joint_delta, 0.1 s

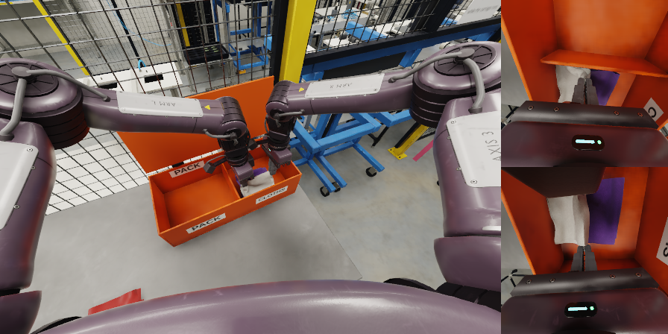R joints 104 22 -124 84 -63 23 42, 517 -125 83, -11 6 -99, 94 34 -8, 2. L joints 102 8 -118 87 -58 17 100, 478 -19 82, -5 -11 -99, 94 34 -8, 3. Torso joints 775. Base. Head -6 53. Camera 131 -8 628, 60 -6 -80, -10 -100 0

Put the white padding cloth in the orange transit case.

R489487499476509496494498 L494494491479502498486497 B500500500
